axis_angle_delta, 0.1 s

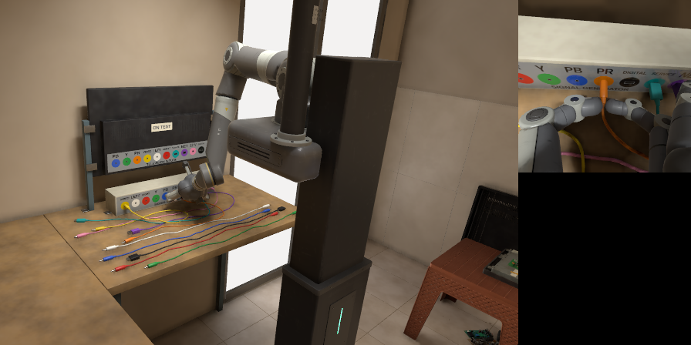R 644 -2 34, 79 -3 -61, -1 -100 3, 3, tips 0 -15 156, 30 115 165, 0 12 158, -30 117 164. Base. Camera -624 775 675, 69 -65 -33, -66 -74 8

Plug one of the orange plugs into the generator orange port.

position: -0.3 0.0 0.9; rotation: 0.25 0.58 -0.78 0.1; gripper: 2.6; thumb: 0.0 -1.0 0.3; index: 0.0 0.5 -0.4; middle: 0.0 1.2 0.2; ring: 0.0 0.9 -0.8
base: 0.0 0.0 0.0
